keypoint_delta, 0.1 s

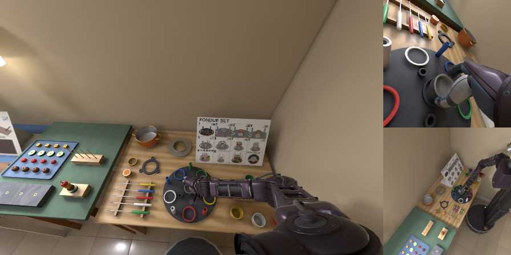R -10 768 274, 0 100 0, -68 0 74, 52, tips 13 8 105, 20 73 105, 5 72 105, -9 35 47, -18 35 43. Base. Head -17 47. Camera 824, 0 73 68, 100 0 0

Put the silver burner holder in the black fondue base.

R501517500490501511510500489t501516498i499492500m500492499r500500500l500500500 B500500500
